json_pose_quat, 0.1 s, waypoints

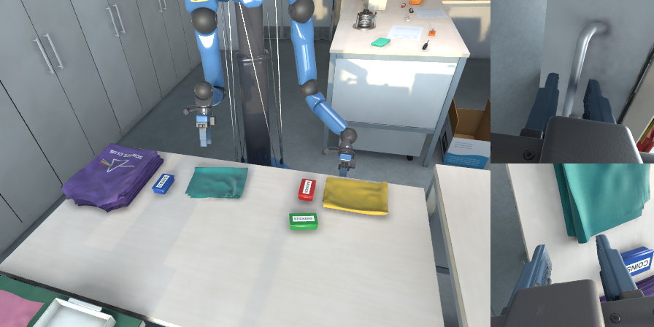R 422 -276 917, 40 -11 -91, 88 -25 41, 50. L 588 291 725, 74 -34 -58, 53 -23 82, 29. Base. Camera 1588 -155 1713, -78 3 -63, 10 99 -8
{"right": {"position": [0.422, -0.276, 0.917], "rotation": [0.167, 0.779, 0.591, 0.128], "gripper": 0.050}, "left": {"position": [0.588, 0.291, 0.725], "rotation": [0.387, 0.744, 0.485, 0.248], "gripper": 0.029}, "base": [0.000, 0.000, 0.000]}

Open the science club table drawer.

{"left": {"position": [0.598, 0.287, 0.718], "rotation": [0.387, 0.745, 0.483, 0.250]}}
